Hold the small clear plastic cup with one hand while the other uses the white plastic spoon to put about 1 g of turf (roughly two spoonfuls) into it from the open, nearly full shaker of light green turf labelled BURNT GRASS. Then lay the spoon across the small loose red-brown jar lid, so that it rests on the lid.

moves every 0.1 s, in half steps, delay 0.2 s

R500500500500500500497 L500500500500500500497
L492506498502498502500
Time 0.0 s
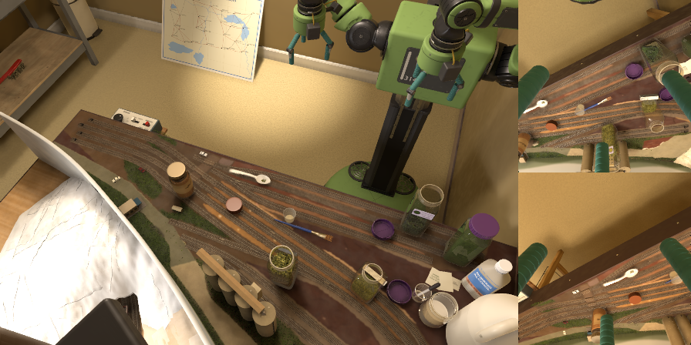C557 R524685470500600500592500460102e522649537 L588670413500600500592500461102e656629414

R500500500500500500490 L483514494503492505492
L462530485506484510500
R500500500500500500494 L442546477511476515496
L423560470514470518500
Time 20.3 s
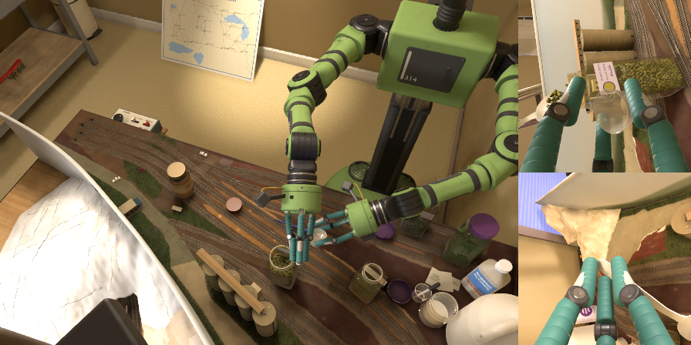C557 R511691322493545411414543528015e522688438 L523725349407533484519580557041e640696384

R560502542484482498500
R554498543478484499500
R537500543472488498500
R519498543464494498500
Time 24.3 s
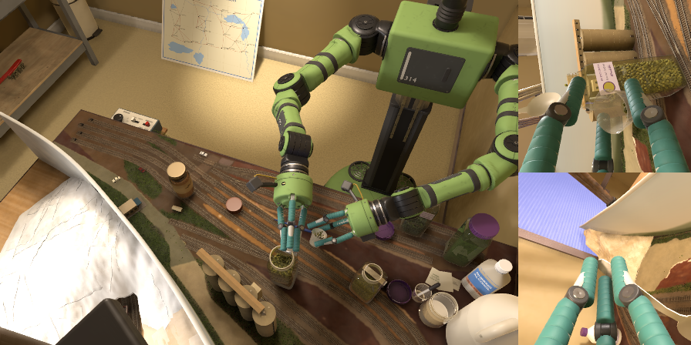C557 R503685324489516402415549518015e512699448 L523725349407533484519580557041e640696384

R479560483515506497500
R492574498
R501578515500502500500
R504574526489502502500
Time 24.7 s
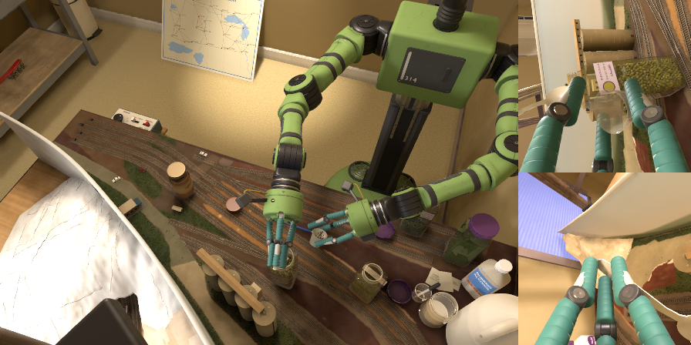C557 R497693319484526405417548527015e519694440 L523725349407533484519580557041e640696384

R507564532483500504500
R509558535481498504500
R508552528
R508546520496500499500
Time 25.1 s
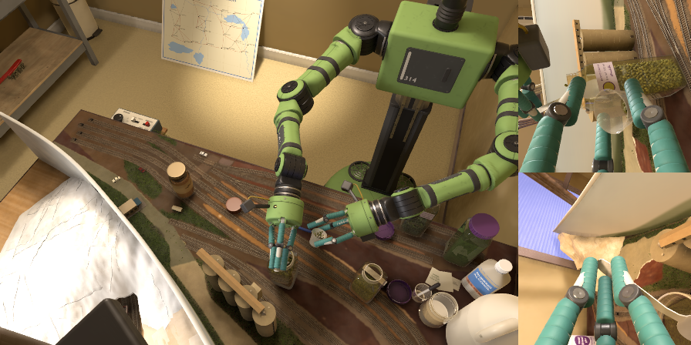C557 R498706323483520404416549525015e515704446 L523725349407533484519580557041e640696384

R505532507509500498500
R501516496521500497500
R496496483530500494500e512444466
R494478472532500493500
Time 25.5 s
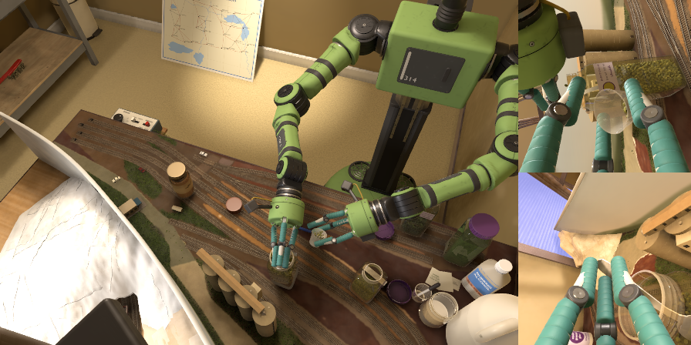C557 R499713327483519403416549524015e513713451 L523725349407533484519580557041e640696384

R496462470530498494500
R496450474521498497500
R497438485508500500500
R497430493498500502500
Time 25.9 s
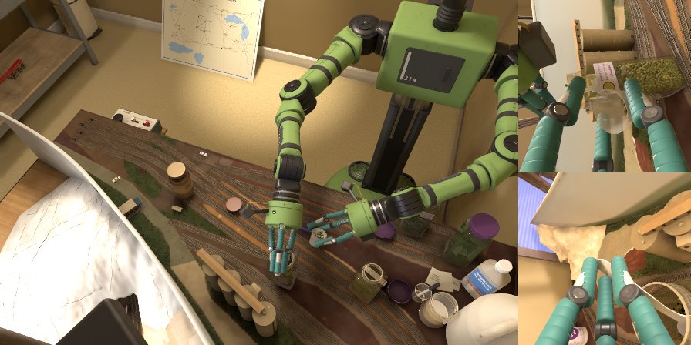C557 R498709322485538409418547533015e516702444 L523725349407533484519580557041e640696384

R497424497489502502500
R497422497485500503500
R498428498485500503500
R498438498489500502500
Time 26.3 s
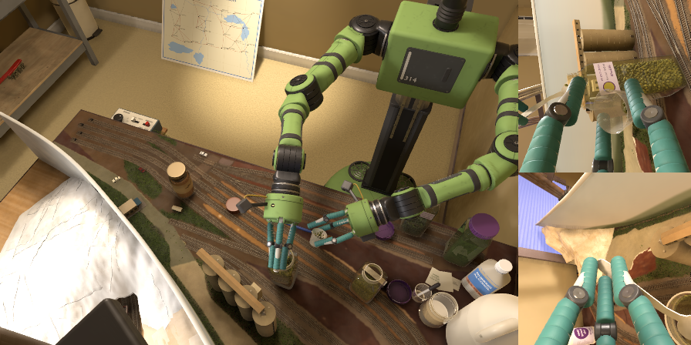C557 R497697321485536408418547532015e520693440 L523725349407533484519580557041e640696384

R498460500494500501500
R500482500
hold
hold
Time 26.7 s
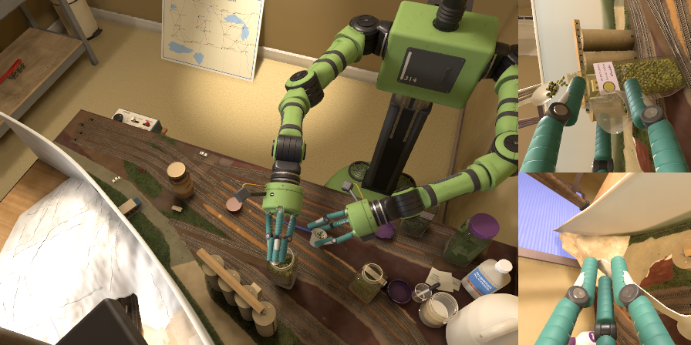C557 R497686320484531406417548529015e520690439 L523725349407533484519580557041e640696384

hold
hold
hold
hold
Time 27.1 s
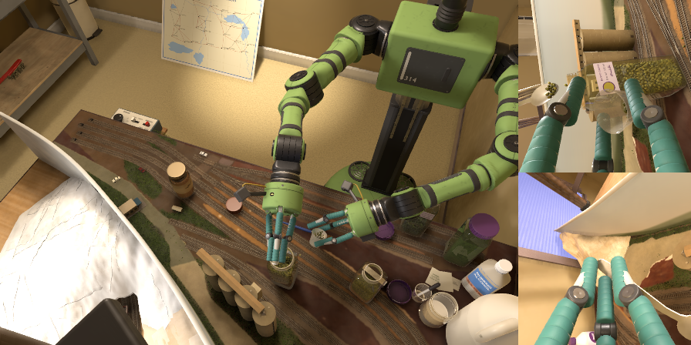C557 R497686320484530406417548529015e520690440 L523725349407533484519580557041e640696384

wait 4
R516506502506496499500
R534512504512492501500
R556516505520488500500
R568520507525484499500
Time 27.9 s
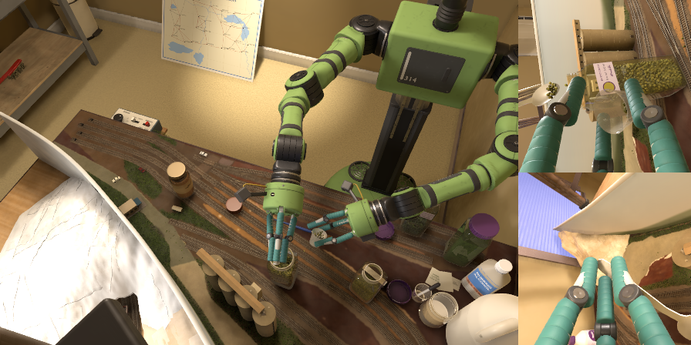C557 R499687321486532406417548529015e520690440 L523725349407533484519580557041e640696384

R574520508523482499500
R575518515518482500500
R570514524506482501500
R566508535494482501500
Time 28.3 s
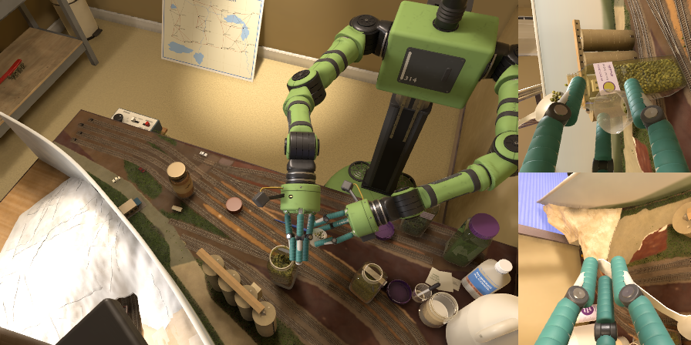C557 R511690322494544411414544527015e521688439 L523725349407533484519580557041e640696384

R560502542486482499500e450538548
R555498545480482498500e452538549
R537498543472486498500e453542555
R521500542464492498500e455554562
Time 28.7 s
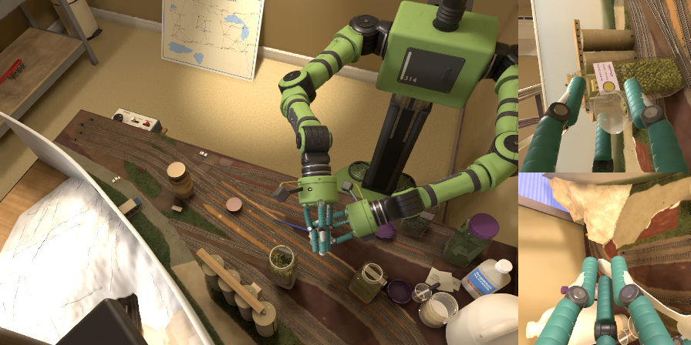C557 R523692328504541409412544516015e516693444 L523725349407533484519580557041e640696384

R505498542458496497500e461564565
R500498545456498496500e472574561
R495498548454498496500e482584560
R497498549454500496500
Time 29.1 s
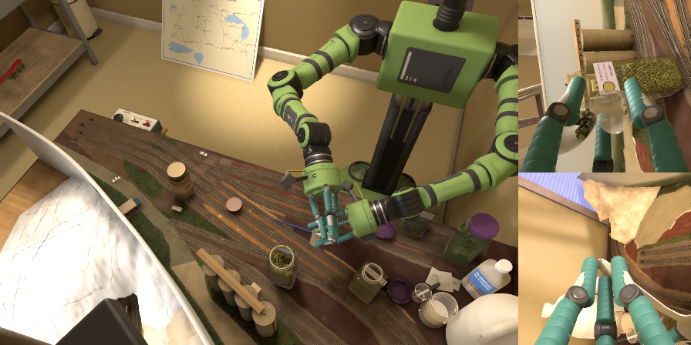C557 R526691336508520402412547502015e508702454 L523725349407533484519580557041e640696384

R497500549454500496500
R497500549454500496500
R495502548453500498500
R495502548453500498500
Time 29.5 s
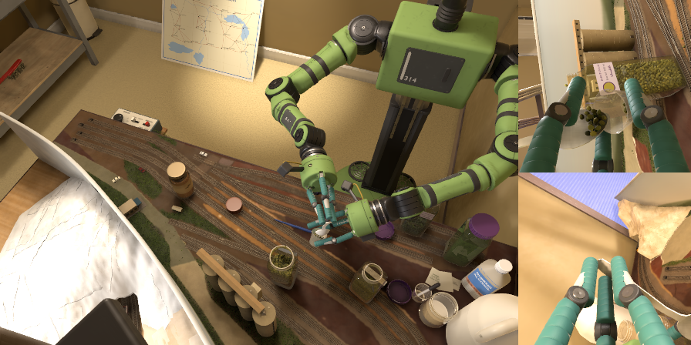C557 R526691345509492401413548488015e506718464 L523725349407533484519580557041e640696384

R495506548454500496500
R496508546454500496500
R495510540460502495500
R495510530468502497500
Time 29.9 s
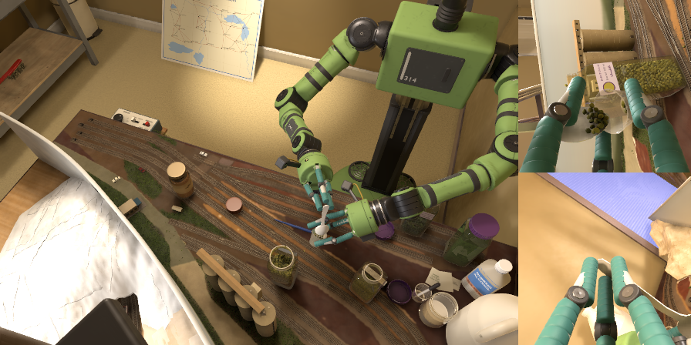C557 R525692354509464407414544475015e513736471 L523725349407533484519580557041e640696384

R496508518480502498500
hold
hold
hold
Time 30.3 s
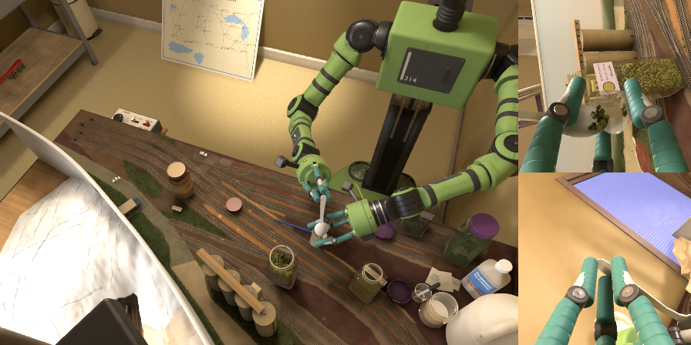C557 R525693359508448415414540468015e523747473 L523725349407533484519580557041e640696384

hold
hold
R500498498
hold
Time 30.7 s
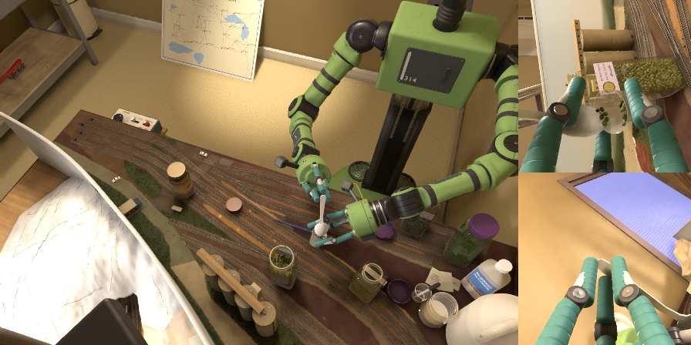C557 R525693359507448415414540468015e524748473 L523725349407533484519580557041e640696384

hold
R502500498
hold
hold
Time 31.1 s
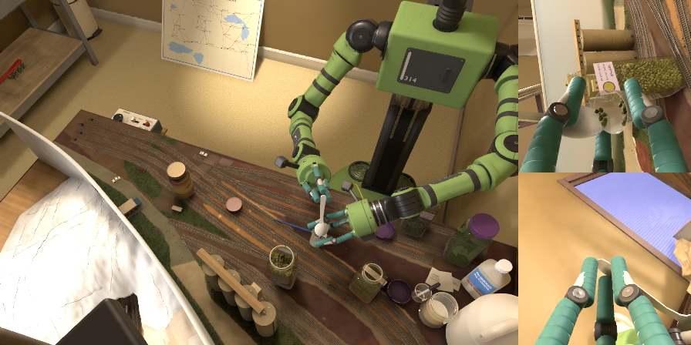C557 R525693359507448415414540468015e524748473 L523725349407533484519580557041e640696384

hold
R497500512488500499500
R497498524476500499500
R496504534466500498500
R498504536462500497500
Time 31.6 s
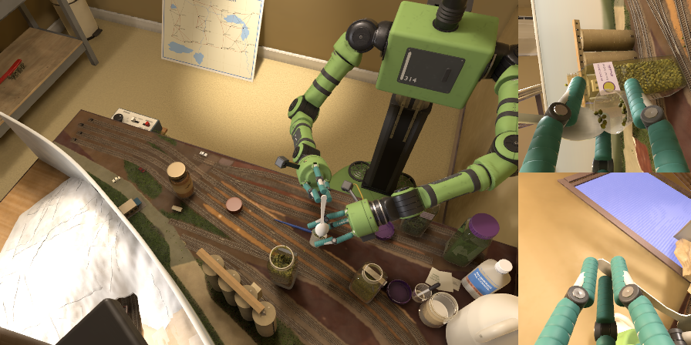C557 R525693359508446416414540467015e525748472 L523725349407533484519580557041e640696384

R498506526472500498500
hold
hold
hold
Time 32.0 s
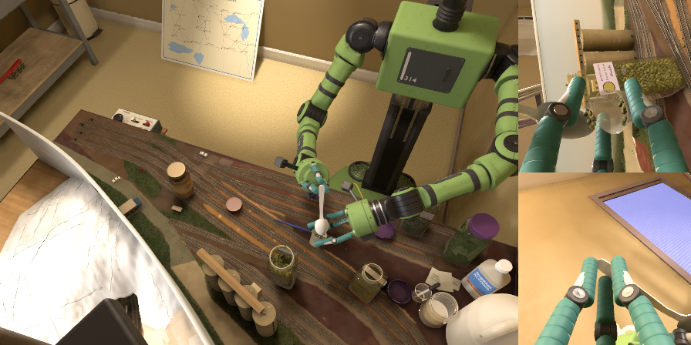C557 R524694365507430429415533459015e532753472 L523725349407533484519580557041e640696384

hold
R502492492510500500500
R502484482520500500500
R503474470532500503500
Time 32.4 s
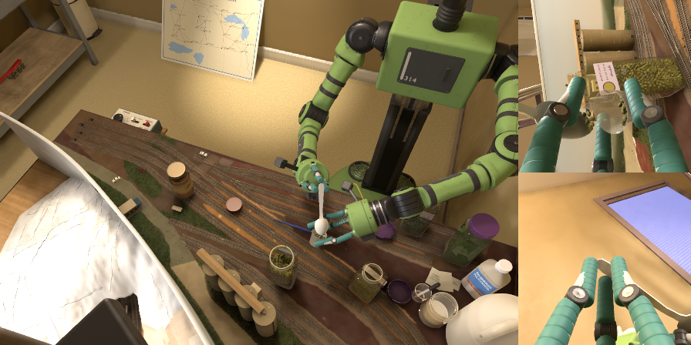C557 R524694365507429430415533459015e533753471 L523725349407533484519580557041e640696384

R503470462540500503500
R500468455544500504500
R495470450547502502500
R483476441547506502500
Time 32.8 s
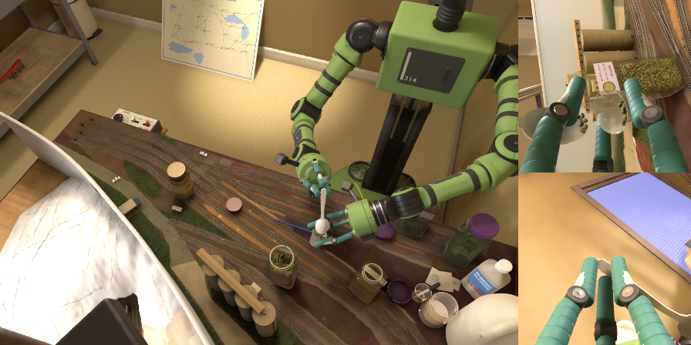C557 R525689360508444417414539466015e526749471 L523725349407533484519580557041e640696384

R470482434547508500500e438398466
R461488428545510500500e448390458
R459490425545512500500e459384454
R457490425545514502500e470378450
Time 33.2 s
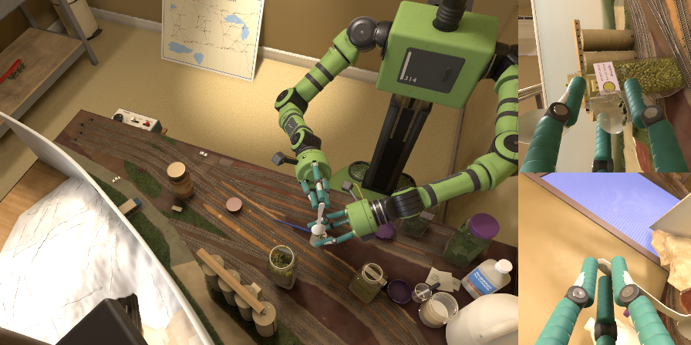C557 R522684349505469405413546481015e513733467 L523725349407533484519580557041e640696384

R455490426545514500500e485378447
R451496434541512499500e502398447
R450502440533512497500e514414448
R447510445528514496500e526438450
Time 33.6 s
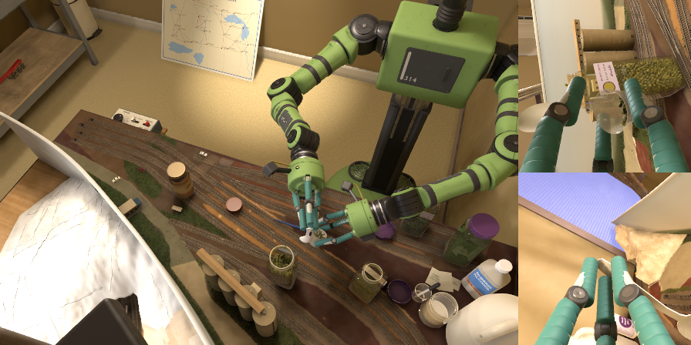C557 R514683335497496400412548500015e508712458 L523725349407533484519580557041e640696384

R444514446524514495500e532442450
R444518448522514495500e541450448
R447520453519514496500
R460536468513510497500
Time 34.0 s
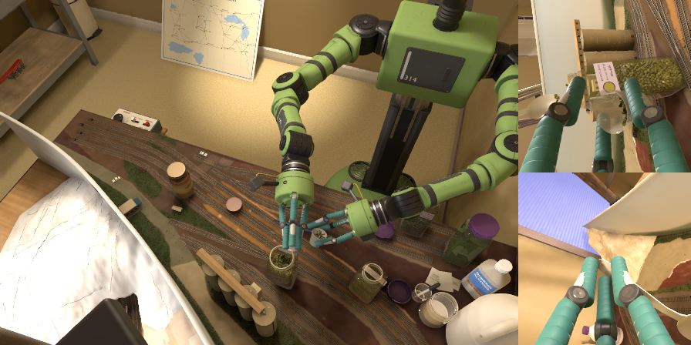C557 R504685325490513401414549516015e511699449 L523725349407533484519580557041e640696384

R476554486507508497500
R491570504500504500500
R500574516493502503500
R504574526487500503500
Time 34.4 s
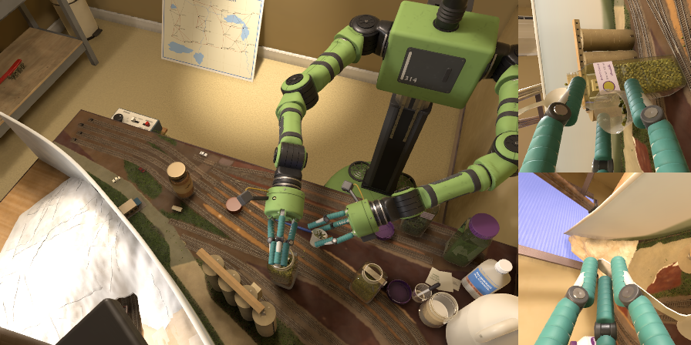C557 R498691320484521404416549525015e517695442 L523725349407533484519580557041e640696384

R506568530483500502500
R508562528485500501500
R506554526
R506546520500500500500
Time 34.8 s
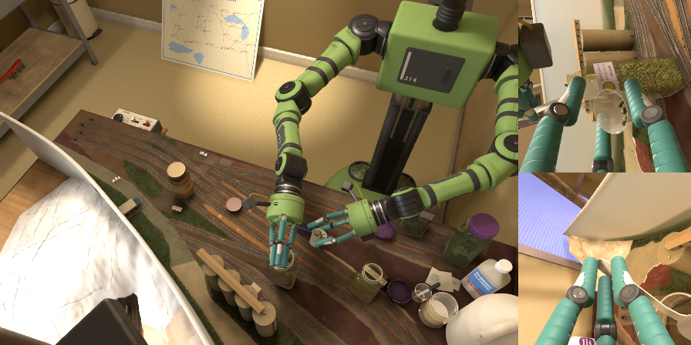C557 R499705324483514402416549522015e514707448 L523725349407533484519580557041e640696384

R504538511509500498500
R502524498521498497500
R497508487530498494500
R494488474536500494500
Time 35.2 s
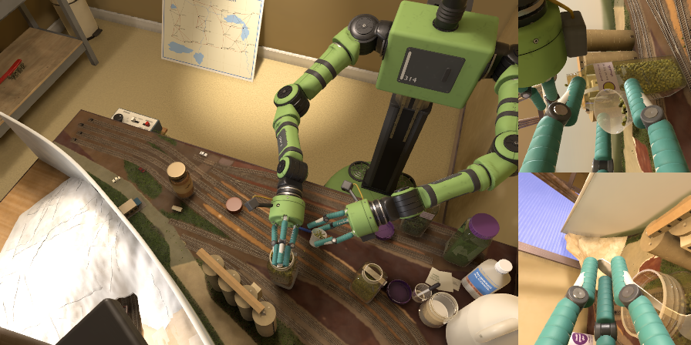C557 R500713328483514403416550522015e513715452 L523725349407533484519580557041e640696384

R493474468536500494500
R496458470530500496500
R497446479519498496500
R499436485504500499500
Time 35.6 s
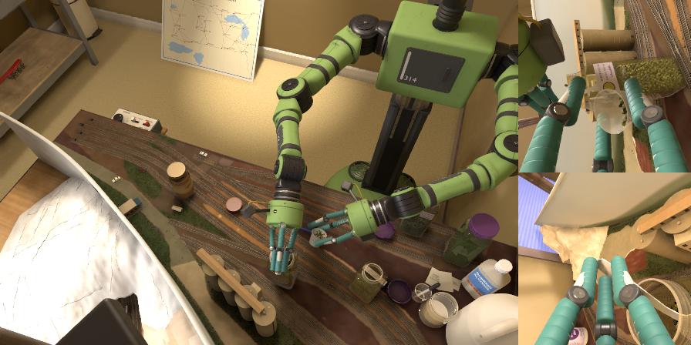C557 R498711323484535408418547532015e514702446 L523725349407533484519580557041e640696384

R496428491494500501500
R497424495487500503500
R495422497485500503500
R498430500485502503500
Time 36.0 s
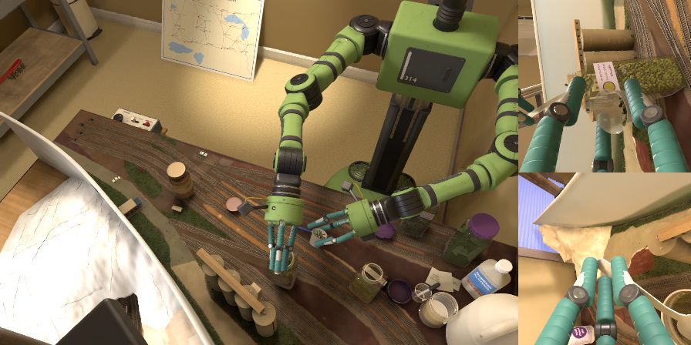C557 R498699320485538409418547533015e520693440 L523725349407533484519580557041e640696384

R498444500487502501500
R500466500491500502500
hold
R498498500498500500500
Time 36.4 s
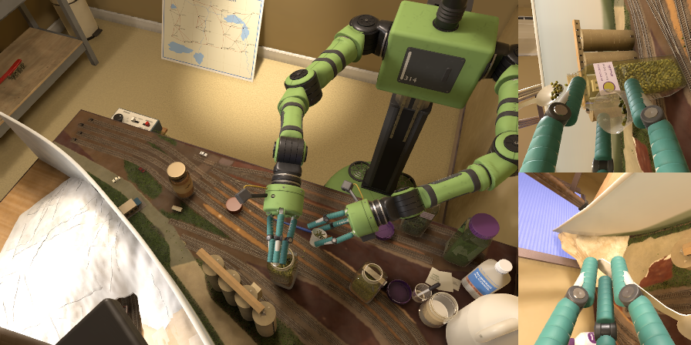C557 R498687320484530406417548529015e519689440 L523725349407533484519580557041e640696384

hold
R500500500
hold
hold
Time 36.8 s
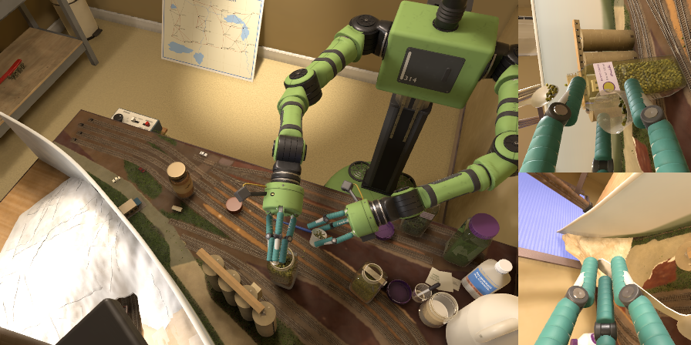C557 R497686320484528405417548528015e519689440 L523725349407533484519580557041e640696384

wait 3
R500502502
hold
hold
R500500500
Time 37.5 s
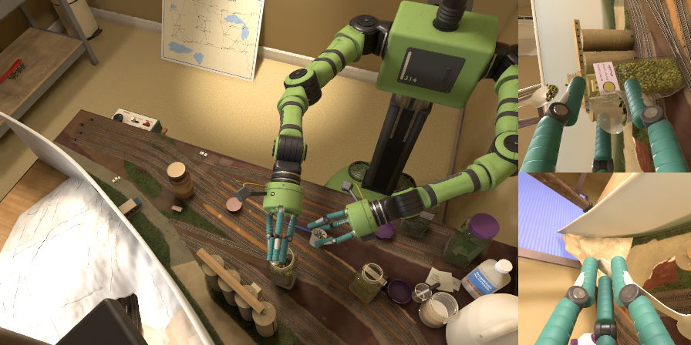C557 R497686320484528405417548528015e519689440 L523725349407533484519580557041e640696384

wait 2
R516504500506496499500
R534512504515492499500
R554518504523486499500
R568524507527482500500
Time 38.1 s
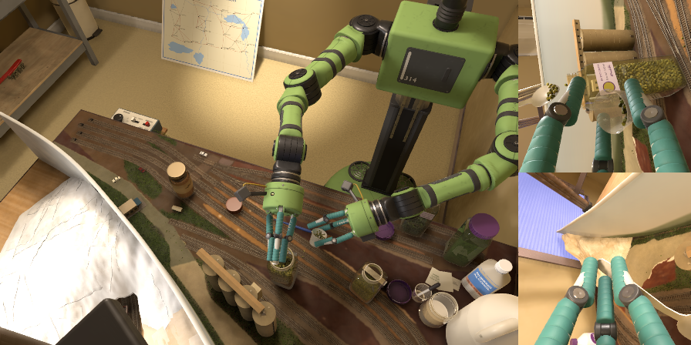C557 R498687320485529406417548528015e519689441 L523725349407533484519580557041e640696384

R574522510525480499500
R574520517520480500500
R570512526508482500500
R566506535496482501500
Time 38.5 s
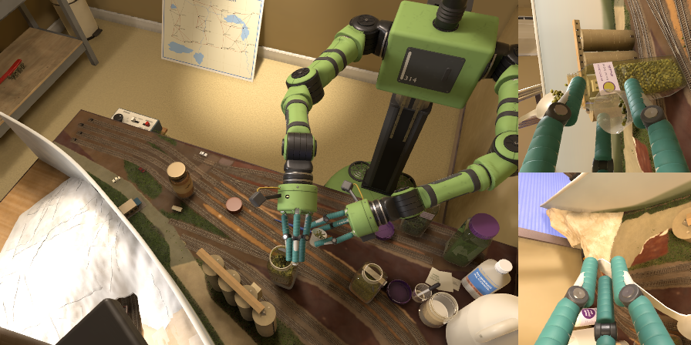C557 R509690322494543410415544527015e521687439 L523725349407533484519580557041e640696384

R561502540486482499500
R556500543480482498500
R537500543472488498500
R519500543464494498500
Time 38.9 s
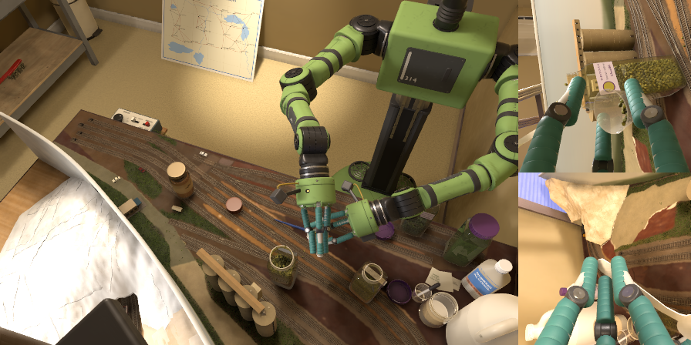C557 R521692327503543410412544518015e515691444 L523725349407533484519580557041e640696384

R504500544458496497500
R500498545454498496500
R498498547454498496500
R500498547454498496500
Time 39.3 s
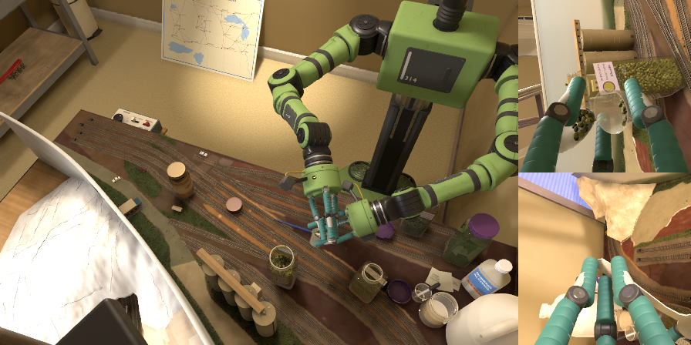C557 R526692335508524403412547504015e507701455 L523725349407533484519580557041e640696384

R497498549454498496500
R497500549454500496500
R495502548453500498500
R495504548453502498500
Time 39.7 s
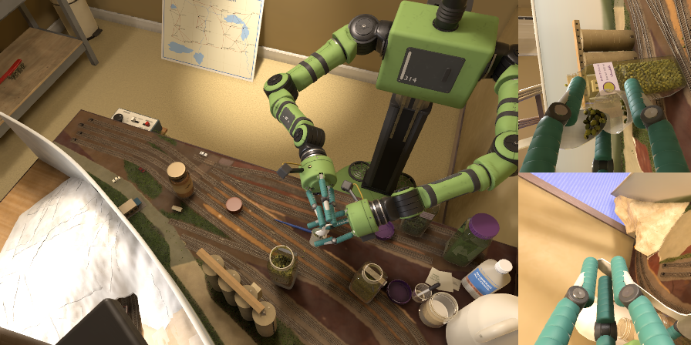C557 R526691344510496401413548489015e505716465 L523725349407533484519580557041e640696384

R493506548452502495500
R494510546454502496500
R496512538460500495500
R495510530470502497500
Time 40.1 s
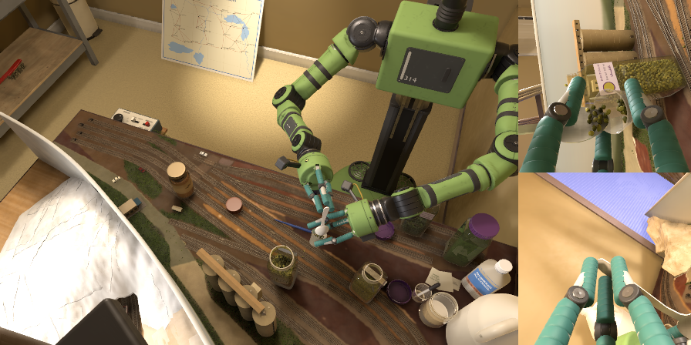C557 R525691353510467406414545476015e513735471 L523725349407533484519580557041e640696384

R496508516482502498500
hold
hold
R500500500
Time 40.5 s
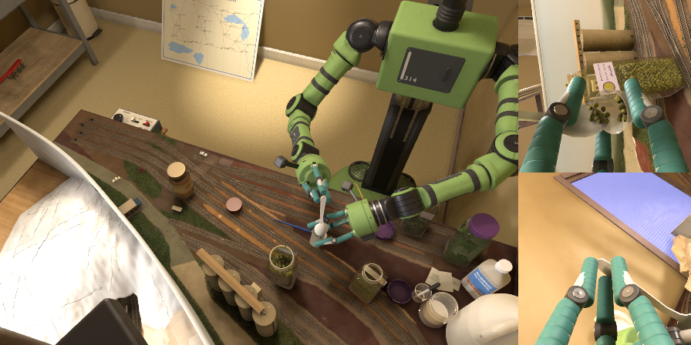C557 R525693359508449414414540468015e523747473 L523725349407533484519580557041e640696384

hold
hold
hold
hold
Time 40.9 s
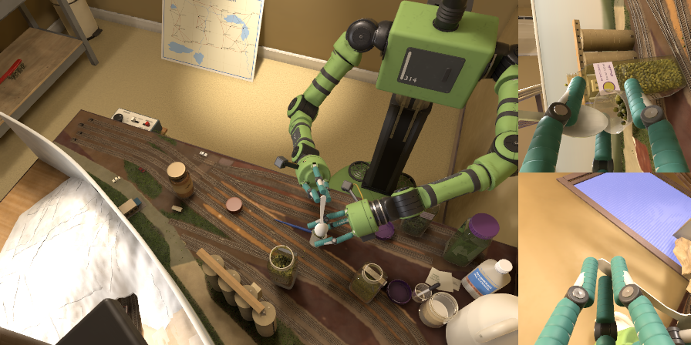C557 R525693359508448415414540467015e523747473 L523725349407533484519580557041e640696384

hold
hold
R501486494506498501500
R501472488516500502500
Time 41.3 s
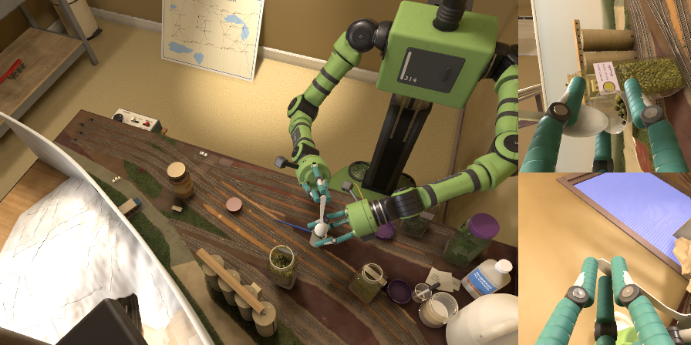C557 R525693359508448415414540467015e523747473 L523725349407533484519580557041e640696384

R493458486527502498500
R484460490536506496500
R469470503541510491500
R458484515541514489500
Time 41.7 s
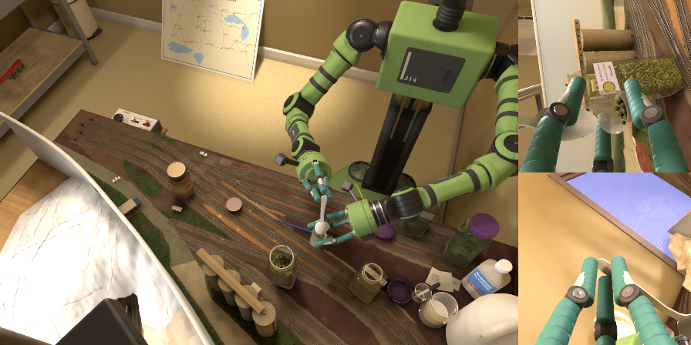C557 R524689357508455411414543471015e519742472 L523725349407533484519580557041e640696384

R450492522542516487500e448436523 L501502506
R448494523540516486500 L498506516503498497500
R448500521540516485500 L498514547508498492500
R446512521540516485500 L495524577516498485500
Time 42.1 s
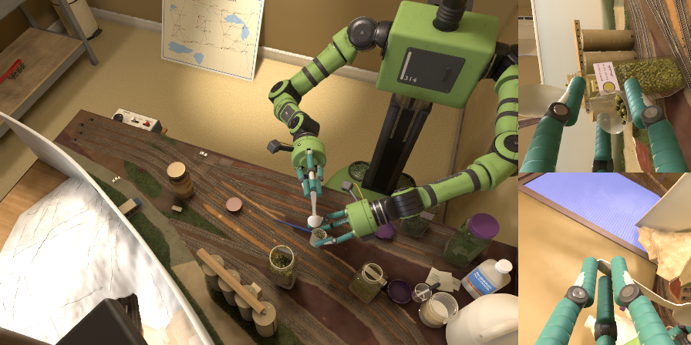C557 R518685358498479402416554490015e507730475 L523725349407533484519580557041e640696384

R438532521540516485500 L494538599521498480500
R432548520540516486500 L489548602521498478500
R428560519540516486500 L474560588522496476500
R431564517540516486500 L453570571522496476500
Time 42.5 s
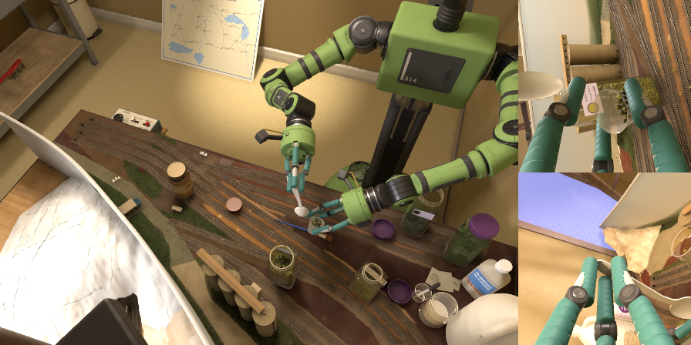C557 R508687362488504401422561512015e501719478 L522729361410541486524573564041e637682386

R431566515542516485500 L436576555524496477500
R431564515542516485500 L430580548524498477500
R431564517540516485500 L440578540518498482500
R432566520540516486500 L454574531513498487500
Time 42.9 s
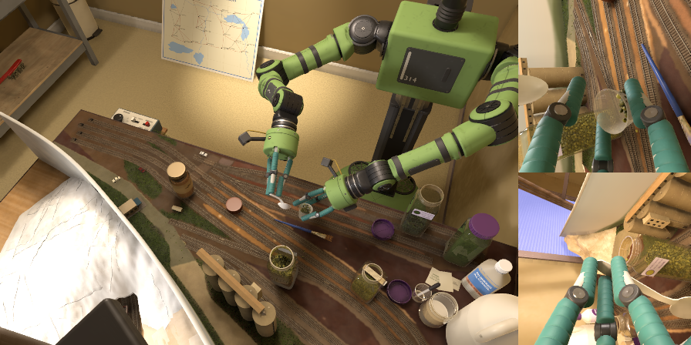C557 R495698366480530407430562535015e499713480 L515740375417555491532560573041e624679394

R435570524540516486500 L475564519508498492500
R439574525540516486500 L490552508
R442580528540518485500 L498536500
R444584528540518485500 L500522498
